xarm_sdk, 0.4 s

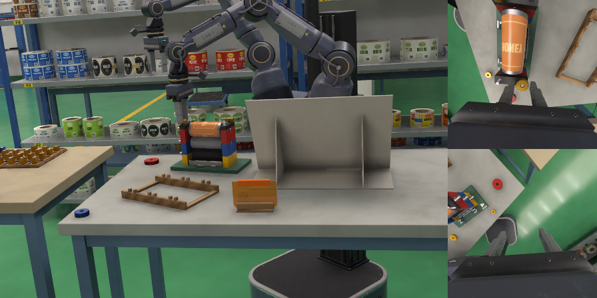R 428 -375 322, 0 0 -100, 0 -100 0, 70. L 531 -88 181, 0 0 -100, 88 48 0, 32. Base. Camera 1567 1494 565, -58 -77 -26, -78 62 -8
right.set_servo_cartesian([427.5, -374.8, 321.5, 180.0, -0.1, 0.0])
right.set_gripper_position(543)
left.set_servo_cartesian([530.6, -88.2, 180.7, 179.9, 0.2, 118.8])
left.set_gripper_position(251)
base.move(0.0, 0.0, 0.0)

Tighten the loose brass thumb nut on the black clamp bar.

left.set_servo_cartesian([530.6, -88.0, 180.8, 179.9, 0.2, 118.7])
left.set_gripper_position(13)
base.move(-0.1, 0.0, 0.0)
